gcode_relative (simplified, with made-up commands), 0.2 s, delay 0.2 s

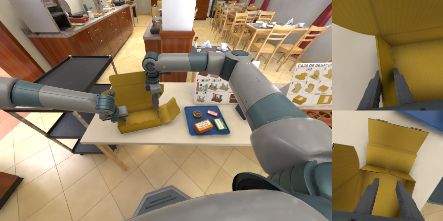R 612 -87 125, 0 0 -100, -100 -5 0, 40. L 616 133 43, 41 -1 -91, -2 -100 0, 27. Base. Head -15 48. Camera 131 -21 606, 64 -18 -74, -27 -96 0

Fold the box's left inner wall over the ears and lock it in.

T1 G91 G1 X9.6 Y22.8 Z-1.3 A-0.2 B0.3 C8.3 S31.5
T2 G91 G1 X0.6 Y2.0 Z2.2 A-0.1 B-1.0 C-0.3 S0.0
